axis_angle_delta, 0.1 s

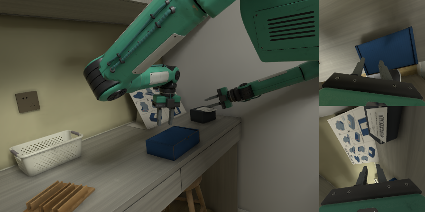R 633 -313 142, 86 40 -31, -34 1 -94, 27. L 563 62 136, 11 10 -99, -26 -96 -13, 43. Base. Camera -140 622 412, 78 -59 -22, -62 -78 -8

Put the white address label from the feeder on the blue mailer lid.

right position: -1.6 -5.5 -1.1; rotation: -0.32 0.03 -0.95 17.4; gripper: 3.0
left position: 1.4 0.3 0.1; rotation: -0.21 0.08 0.97 12.8; gripper: 3.6
base: 0.0 0.0 0.0
